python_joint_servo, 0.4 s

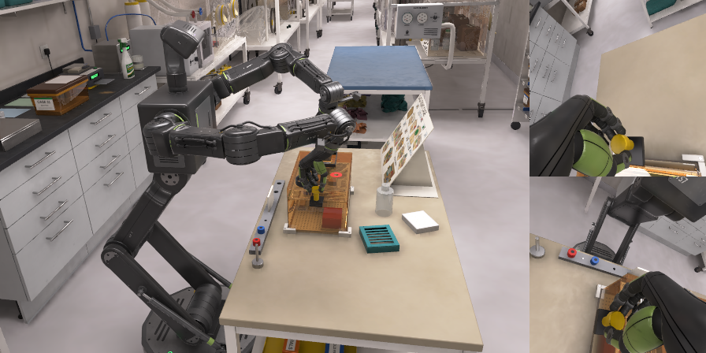R joints 99 31 -98 71 122 -103 -116, 492 -185 1002, 16 -7 -99, -92 36 -17, 21, tips 15 30 124, 22 64 125, 4 66 125, -13 61 122, -27 63 109. L joints 114 21 -120 81 111 -101 169, 500 176 999, 8 -15 -98, 47 -87 17, 21, tips 15 -29 124, 21 -64 126, 4 -65 125, -12 -60 122, -27 -61 110. Torso joints 410. Base. Camera 608 -1460 1665, -19 88 -44, 98 18 -5
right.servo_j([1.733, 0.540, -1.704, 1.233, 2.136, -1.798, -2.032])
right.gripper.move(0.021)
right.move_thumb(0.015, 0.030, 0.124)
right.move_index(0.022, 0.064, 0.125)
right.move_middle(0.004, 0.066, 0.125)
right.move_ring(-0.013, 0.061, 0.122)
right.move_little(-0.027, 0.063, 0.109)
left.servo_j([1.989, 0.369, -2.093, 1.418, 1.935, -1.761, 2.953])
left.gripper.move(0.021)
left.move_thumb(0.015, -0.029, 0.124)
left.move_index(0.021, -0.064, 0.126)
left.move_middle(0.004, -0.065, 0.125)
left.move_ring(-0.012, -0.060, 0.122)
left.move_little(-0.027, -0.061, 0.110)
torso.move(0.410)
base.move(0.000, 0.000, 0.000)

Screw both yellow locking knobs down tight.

right.servo_j([1.758, 0.678, -1.725, 1.369, 2.183, -1.502, -1.442])
right.gripper.move(0.006)
right.move_thumb(0.016, 0.043, 0.120)
right.move_index(0.021, 0.056, 0.123)
right.move_middle(0.004, 0.060, 0.124)
left.servo_j([2.040, 0.452, -2.088, 1.643, 1.673, -1.620, 2.421])
left.gripper.move(0.006)
left.move_thumb(0.017, -0.045, 0.119)
left.move_index(0.021, -0.051, 0.122)
left.move_middle(0.004, -0.060, 0.123)
left.move_ring(-0.012, -0.058, 0.122)
left.move_little(-0.027, -0.060, 0.110)
base.move(0.000, 0.000, -0.001)
